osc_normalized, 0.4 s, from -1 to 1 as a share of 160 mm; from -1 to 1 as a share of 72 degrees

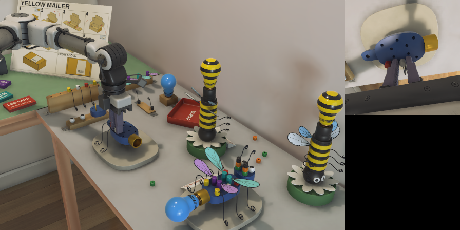R 612 -77 851, -1 -1 -100, 1 -100 1, 18. Base. Camera 134 -984 1493, 52 69 -51, 80 -60 0

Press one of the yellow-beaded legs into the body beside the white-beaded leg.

[0.001, 0.129, 0.187, 0.001, 0.000, 0.070, 0.61, 0.000, 0.000, 0.000]
